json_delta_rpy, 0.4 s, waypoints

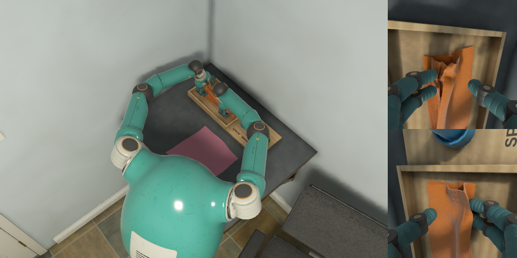R 638 17 47, 32 -15 -93, -86 37 -36, 40, tips 0 -29 145, 12 28 146, -12 28 146. L 710 173 59, 32 -15 -93, 85 -39 36, 40, tips 0 29 145, 12 -28 147, -12 -28 146. Base. Camera -445 -296 1550, 50 24 -83, 41 -91 -2

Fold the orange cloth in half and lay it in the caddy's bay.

{"right": {"position": {"x": 15.7, "y": -3.6, "z": 0.8}, "rotation": {"roll": -1.1, "pitch": -4.3, "yaw": -2.7}, "thumb": {"thumb_x": 0.0, "thumb_y": -0.8, "thumb_z": -0.2}, "index": {"index_x": 0.0, "index_y": 0.4, "index_z": 0.1}, "middle": {"middle_x": 0.0, "middle_y": 0.6, "middle_z": 0.6}}, "left": {"position": {"x": 18.7, "y": -15.7, "z": -5.8}, "rotation": {"roll": -1.5, "pitch": -4.2, "yaw": -0.9}, "thumb": {"thumb_x": 0.0, "thumb_y": 0.5, "thumb_z": 0.0}, "index": {"index_x": 0.0, "index_y": 0.5, "index_z": -0.6}, "middle": {"middle_x": 0.0, "middle_y": -0.4, "middle_z": 0.1}}, "base": {"forward": 0.0, "left": -0.1, "turn_left": 0.0}}
